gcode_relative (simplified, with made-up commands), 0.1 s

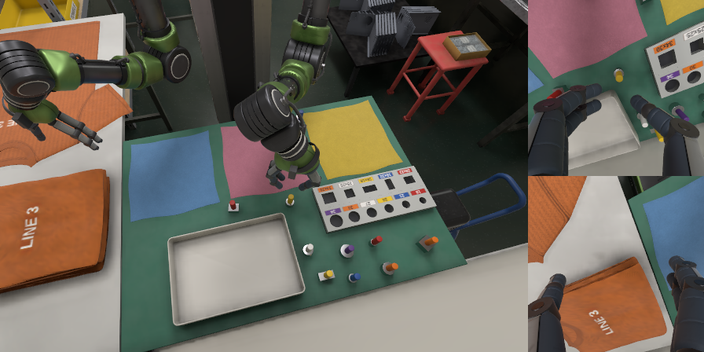R 258 -498 150, 0 0 -100, 34 94 0, 126, tips 0 -75 146, 12 74 147, -12 74 147. L 506 29 140, 0 0 -100, 50 87 0, 36, tips 0 27 145, 12 -26 147, -12 -26 147. Base. Camera 758 -100 707, -45 11 -89, 23 97 0

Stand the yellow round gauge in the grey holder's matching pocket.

T2 G91 G1 X0.0 Y0.1 Z-1.7 A0.0 B0.0 C-0.3 S36.4
